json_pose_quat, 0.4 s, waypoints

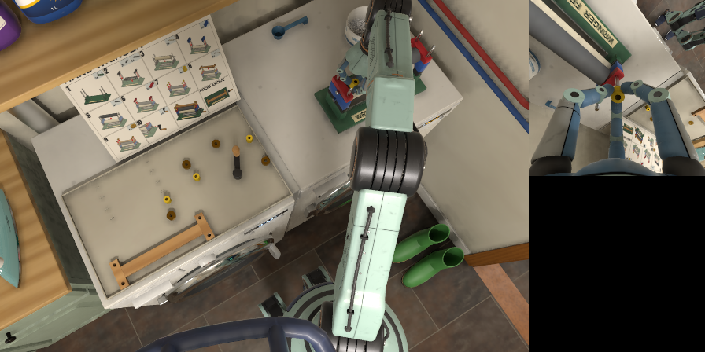R 462 -364 211, 0 5 -100, -21 98 5, 13, tips 0 -13 145, 15 6 146, -12 7 145. Base. Camera 126 104 1125, 25 -15 -96, -51 -86 0
{"arm": {"position": [0.462, -0.364, 0.211], "rotation": [0.004, -0.105, 0.994, 0.026], "gripper": 0.013, "thumb": [0.000, -0.013, 0.145], "index": [0.015, 0.006, 0.146], "middle": [-0.012, 0.007, 0.145]}, "base": [0.000, 0.000, 0.000]}

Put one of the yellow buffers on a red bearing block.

{"arm": {"position": [0.462, -0.363, 0.194], "rotation": [0.000, -0.105, 0.994, 0.028], "gripper": 0.000, "thumb": [0.000, -0.006, 0.141], "index": [0.001, 0.001, 0.139], "middle": [-0.001, 0.002, 0.139]}}
